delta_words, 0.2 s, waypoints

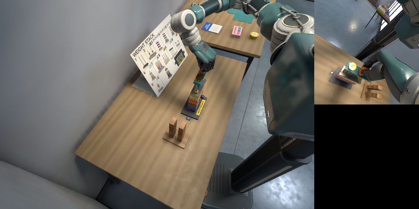R 179 570 580, 1 100 0, 87 -1 -49, 0, tips 15 41 123, 23 51 125, 8 52 125, -9 40 63, -21 38 54. Base. Camera 868, -3 82 57, 100 4 0

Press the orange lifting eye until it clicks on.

R left 1 up 3 tipaway 0t501504499i499496499m499497499r500500500l500500500 B500500500
